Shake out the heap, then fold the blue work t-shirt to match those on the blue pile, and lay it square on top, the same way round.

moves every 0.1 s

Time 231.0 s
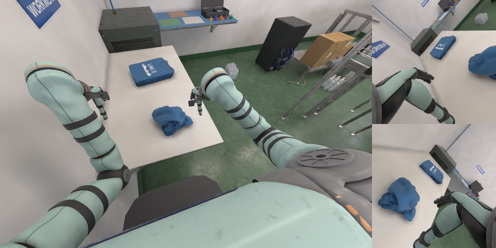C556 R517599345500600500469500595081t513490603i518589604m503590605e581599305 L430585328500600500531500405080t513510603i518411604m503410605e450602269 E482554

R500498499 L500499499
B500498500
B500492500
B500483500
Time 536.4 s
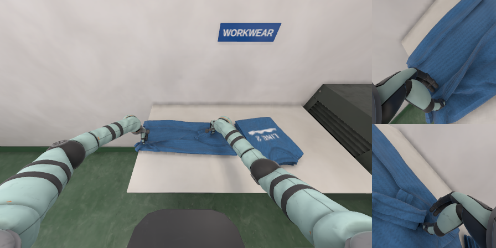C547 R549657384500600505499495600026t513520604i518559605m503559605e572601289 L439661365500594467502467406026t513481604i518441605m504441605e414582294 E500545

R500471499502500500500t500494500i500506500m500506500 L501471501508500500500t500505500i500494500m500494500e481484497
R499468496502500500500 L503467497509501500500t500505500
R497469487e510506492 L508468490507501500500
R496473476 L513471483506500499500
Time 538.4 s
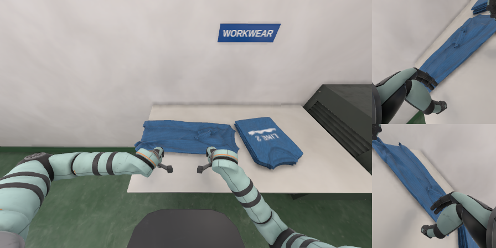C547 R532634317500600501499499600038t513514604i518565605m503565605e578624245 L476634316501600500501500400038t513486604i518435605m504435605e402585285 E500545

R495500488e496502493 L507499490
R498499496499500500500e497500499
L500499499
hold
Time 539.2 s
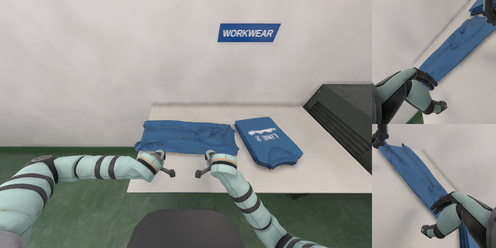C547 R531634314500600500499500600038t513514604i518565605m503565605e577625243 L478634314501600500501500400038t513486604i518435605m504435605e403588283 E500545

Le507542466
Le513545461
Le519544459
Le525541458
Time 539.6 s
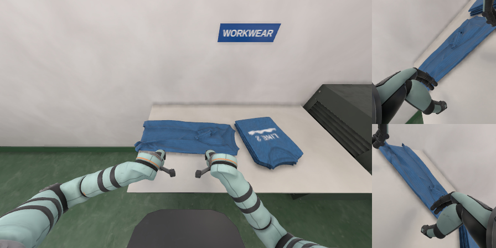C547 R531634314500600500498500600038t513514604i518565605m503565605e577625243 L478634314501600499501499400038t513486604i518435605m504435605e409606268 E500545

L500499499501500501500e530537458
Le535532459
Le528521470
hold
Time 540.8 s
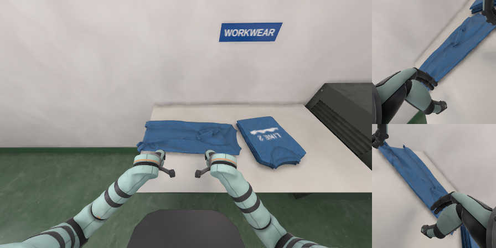C547 R529635314499600500498500600038t513514604i518565605m503565605e573625244 L476634314499600500501500400038t513486604i518435605m504435605e418620251 E500545

B500549500
B500557500
B500561501
B500563501
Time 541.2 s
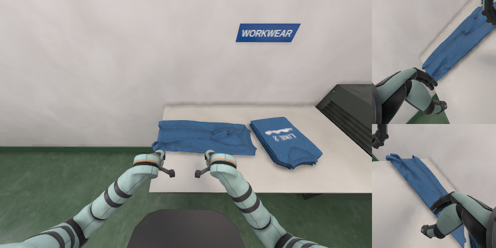C547 R531634314500600500498500600038t513514604i518565605m503565605e577625244 L478634314500600500501500400038t513486604i518435605m504435605e422620251 E500545

B500562500
B500559500
B500554500
B500547500
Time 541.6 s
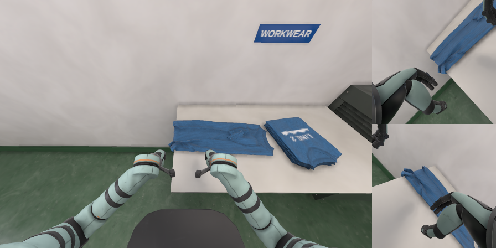C547 R532634314501600500499500600038t513514604i518565605m503565605e578625244 L478634314501600500501500400038t513486604i518435605m504435605e423620251 E500545

B500537500
B500526500
B500514500
B500506498
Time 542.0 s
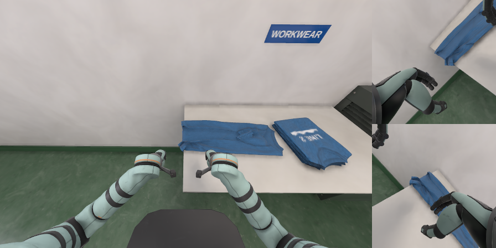C547 R533634314501600500499500600038t513514604i518565605m503565605e580624243 L479634314501600500501500400038t513486604i518435605m504435605e425620251 E500545

B500507490
B500515479
B501524468
B501532457
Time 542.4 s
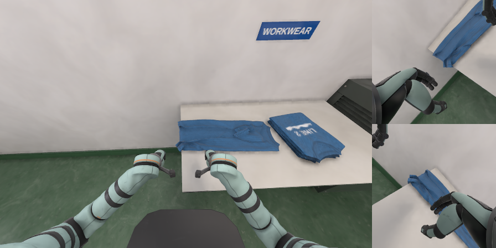C547 R530635314499600500498500600038t513514604i518565605m503565605e572625243 L477634314499600500501500400038t513486604i518435605m504435605e417620252 E500545

B502539448
B503545440
B503550434
B503554429
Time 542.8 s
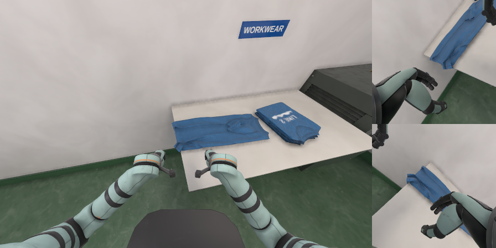C547 R531634315500600500498500600038t513514604i518565605m503565605e575625242 L478634314500600500501500400038t513486604i518435605m504435605e420620254 E500545

B504556425
B504557423
B504558423
B504557425
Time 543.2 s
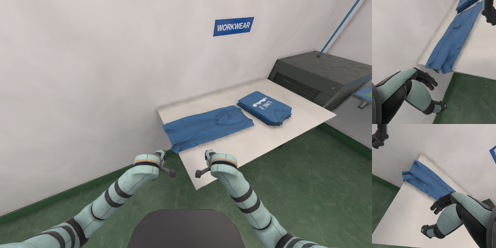C547 R531634315500600500498500600038t513514604i518565605m503565605e574625242 L478634314500600500501500400038t513486604i518435605m504435605e419620254 E500545

B503554429
B503550433
B503546439
B502540447
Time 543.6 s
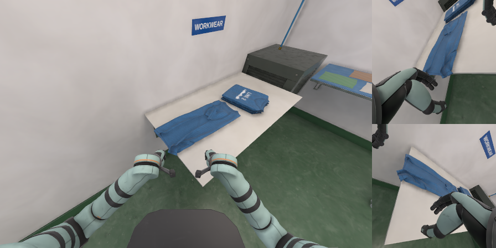C547 R531634315500600500498500600038t513514604i518565605m503565605e578625244 L478634314500600500501500400038t513486604i518435605m504435605e423620252 E500545

B501533457
B501525467
B501517477
B500508489
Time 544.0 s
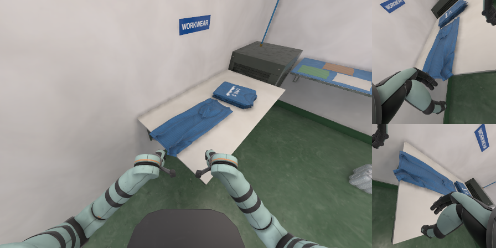C547 R532634314501600500499500600038t513514604i518565605m503565605e578625243 L479634314501600500501500400038t513486604i518435605m504435605e424620252 E500545

hold
hold
hold
hold
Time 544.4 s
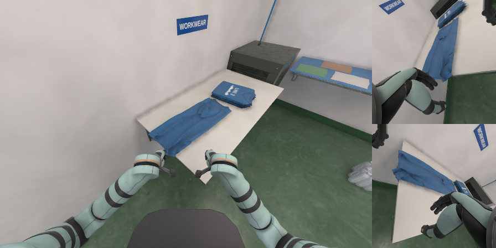C547 R531634314500600500499500600038t513514604i518565605m503565605e576625244 L478634314500600500501500400038t513486604i518435605m504435605e421620251 E500545

hold
hold
hold
hold
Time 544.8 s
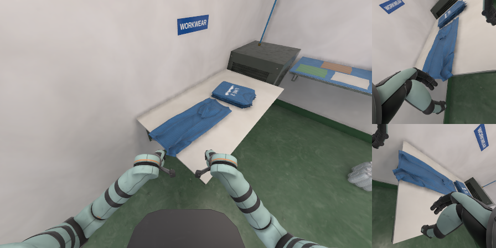C547 R531634314500600500499500600038t513514604i518565605m503565605e577625244 L478634314500600500501500400038t513486604i518435605m504435605e422620251 E500545

B500501499
B500505493
B500513483
B501522472
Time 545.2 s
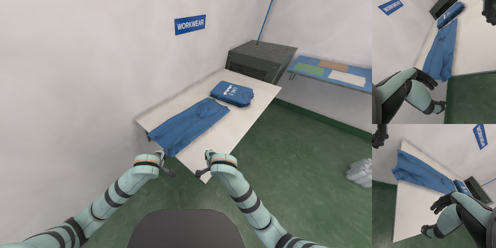C547 R530635314500600500498500600038t513514604i518565605m503565605e575625244 L477634314500600500501500400038t513486604i518435605m504435605e420620251 E500545

B501530461
B501538451
B502545442
B503550435
